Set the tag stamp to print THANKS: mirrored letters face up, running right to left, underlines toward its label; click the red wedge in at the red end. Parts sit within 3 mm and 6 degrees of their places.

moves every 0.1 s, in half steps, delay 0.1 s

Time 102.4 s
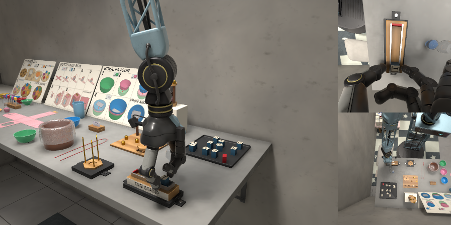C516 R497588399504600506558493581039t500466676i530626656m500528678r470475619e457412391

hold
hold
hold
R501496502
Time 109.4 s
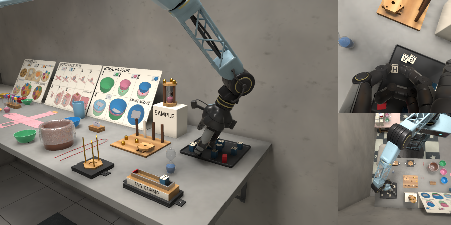C516 R528596462461591516528496596013t500481676i530626656m500517678r470475619e476459416

Rt500502499m500498500
Rm500495499
Rt500503499m500493498
Rt500492500i500492507m500503500
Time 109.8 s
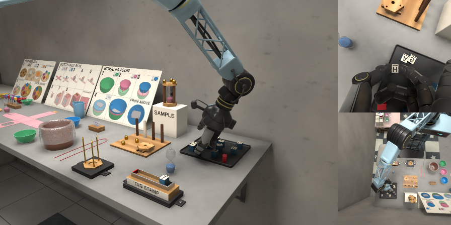C516 R528596462461591515528496596014t500481676i530626656m500519679r470475619e476459416

Rt500486499i500485512m500507499
Rt500485499i500484512m500509499
Rt500487499i500484511
Rt500499500i500483510m500502500
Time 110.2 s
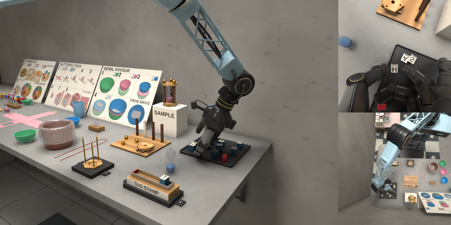C516 R528597462461591516528496596032t500469675i530612667m500525678r470475619e476459416

Rt500505501i500483509m500499500
Rt500507501i500487506
Ri500491504
hold
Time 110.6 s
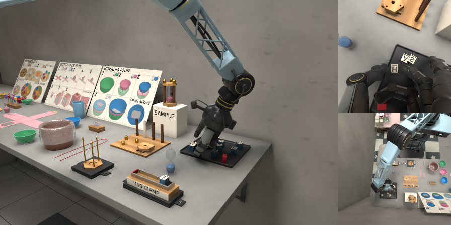C516 R528597462461591516528496596031t500471676i530594677m500525678r470475619e476459416

hold
hold
R502496503
R503486505
R500470504
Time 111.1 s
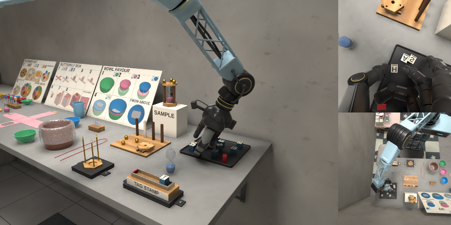C516 R528596462461591516529496596029t500473676i530591678m500525678r470475619e476459416

R498460501500502500500
R499462498501516502500
R500472496501532502500e488450484
R496484491502548503500
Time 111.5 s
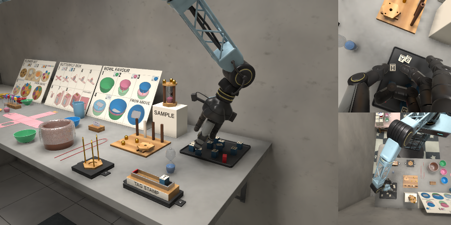C516 R528589463462591517532496595029t500473676i530591678m500525678r470475619e474453415

R494486490502560503500
R494488487502566503500
R493488485502566503500
R491492487504566502500
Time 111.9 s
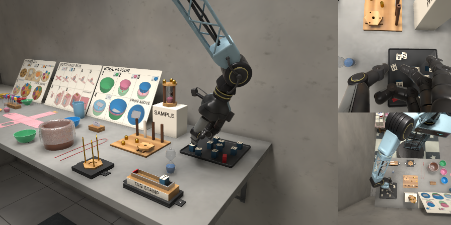C516 R527585461469590532566496575029t500473676i530591678m500525678r470475619e472444409

R490492485504566502500
R491492482503566501500
R489494483503566501500
R488496484504566500500
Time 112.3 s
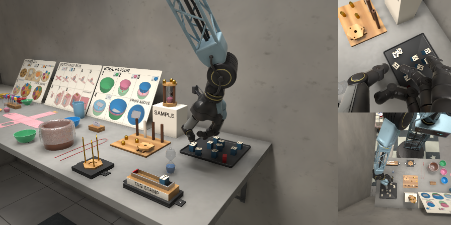C516 R526583458486588545593496536028t500473676i530591678m500525678r470475619e469433401

R489498483504564500500
R490500485503556501500
R491504489503548501500
R493504493502536499500
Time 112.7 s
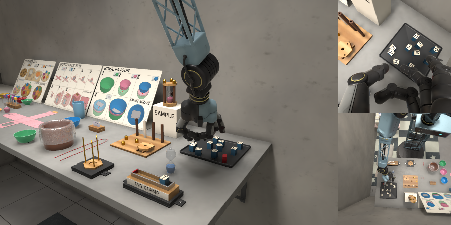C516 R525582455507587548600496492028t500473676i530591678m500525678r470475619e466426392

R496506493502524499500
R497506499502512499500
R498508501500506500500
R500506500
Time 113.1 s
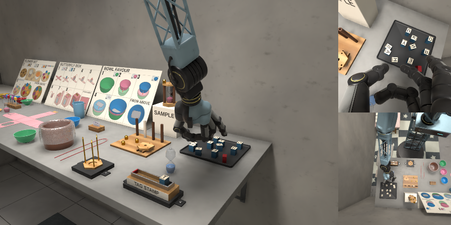C516 R524583454517587547596496473028t500473676i530591678m500525678r470475619e467426384

hold
hold
hold
R504512514
R509520525
